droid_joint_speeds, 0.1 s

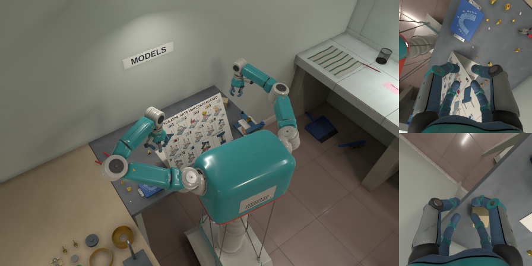R joints 82 48 -62 55 86 -97 -72, 606 -331 83, -1 0 -100, -9 100 0, 33, tips 0 -23 123, 24 0 123, 0 24 123, -23 0 123. L joints 119 93 -86 129 -57 93 144, 311 302 230, 0 0 -100, 12 99 0, 34, tips 0 23 123, 24 0 123, 0 -24 123, -23 0 124. Torso joints 374. Base. Camera -627 569 1474, 57 -30 -77, -45 -89 2

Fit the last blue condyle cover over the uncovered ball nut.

[-0.01, 0.05, 0.01, 0.12, 0.01, -0.01, 0.07, 0.73, 0.000, 0.000, 0.000, 0.000, 0.000, 0.000, 0.000, 0.000, 0.000, 0.000, 0.000, 0.000, 0.02, 0.05, 0.01, 0.05, 0.02, 0.00, 0.01, 0.73, 0.000, 0.000, 0.000, 0.000, 0.000, 0.000, 0.000, 0.000, 0.000, 0.000, 0.000, 0.000, 0.000, 0.001, -0.008, 0.13]
